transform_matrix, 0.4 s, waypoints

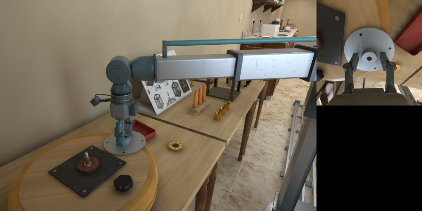R 588 -679 894, 0 0 -100, -94 -35 0, 58. Base. Camera 1007 -271 1270, -76 -50 -41, -55 83 0
matrix: 0.348 -0.938 -0.001 0.588 -0.938 -0.348 0.004 -0.679 -0.004 0.000 -1.000 0.894; gripper: 0.058
base: 0.000 0.000 0.000

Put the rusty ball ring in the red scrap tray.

matrix: 0.347 -0.938 -0.001 0.594 -0.938 -0.347 0.004 -0.680 -0.004 -0.001 -1.000 0.931; gripper: 0.060
